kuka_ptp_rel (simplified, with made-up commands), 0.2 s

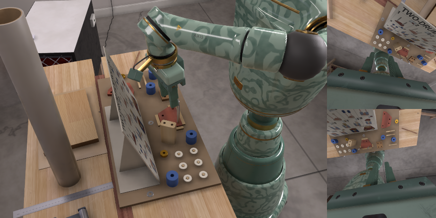R joints 135 51 -96 113 -102 130 -162, 344 -225 474, 0 0 -100, 0 -100 0, 19. L joints 124 33 -113 88 156 -109 93, 472 185 378, -10 -1 -99, 16 -99 0, 39. Torso joints 442. Base. Camera 679 791 959, -21 -68 -70, -94 33 -3

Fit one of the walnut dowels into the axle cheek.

R: PTP_REL {A1 -6.19, A2 1.71, A3 0.26, A4 5.36, A5 -1.20, A6 -6.56, A7 6.29}
R: GRIP(15.1)
L: PTP_REL {A1 -3.98, A2 1.14, A3 -1.20, A4 4.73, A5 -3.87, A6 6.50, A7 3.61}
